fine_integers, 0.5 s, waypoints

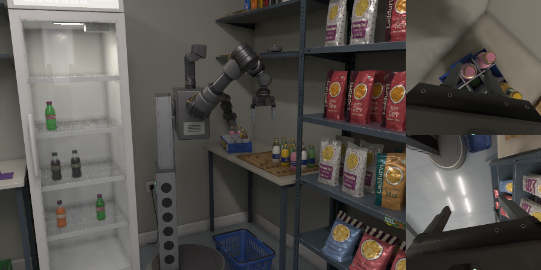R 398 -289 1203, -1 0 -100, 96 28 -1, 110. L 502 862 977, 35 35 -87, 70 -71 0, 52. Base. Camera -184 -2096 1499, 14 97 -20, 99 -15 -2
39814,-28859,120318,-18829,-25081,55,11000,50173,86239,97702,-26514,-10812,-7025,5186,0,0,0

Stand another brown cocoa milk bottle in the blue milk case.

39809,-28932,120307,-18826,-25079,43,11000,57684,75372,102508,-28137,-8045,-7009,5186,0,-1,-1
